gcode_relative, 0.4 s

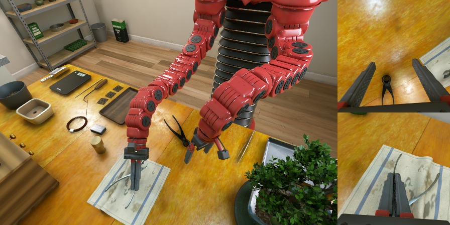R 890 -94 40, 67 31 -68, 41 -91 0, 3. L 693 51 80, 3 -19 -98, 88 -46 11, 80. Camera 1035 184 679, -57 -41 -71, -52 85 -7

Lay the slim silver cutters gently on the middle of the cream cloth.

T1 G91 G1 X0.7 Y0.3 Z-16.9 A0.0 B0.0 C0.0 S0.4
